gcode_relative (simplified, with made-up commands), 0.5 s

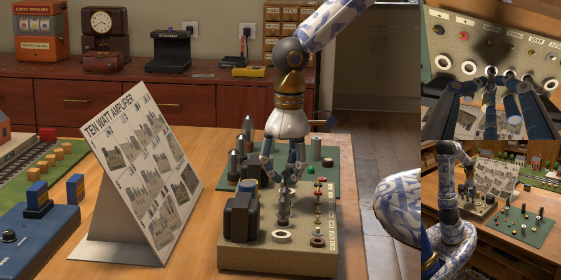R 421 149 121, 0 0 -100, 27 96 0, 15, tips 0 -15 146, 14 7 146, -13 8 146. Base. Camera 341 1435 594, 17 -94 -30, -98 -18 0

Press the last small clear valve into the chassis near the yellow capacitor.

G91 G1 X-1.9 Y0.4 Z-5.3 A0.8 B-1.4 C0.0 S0.0
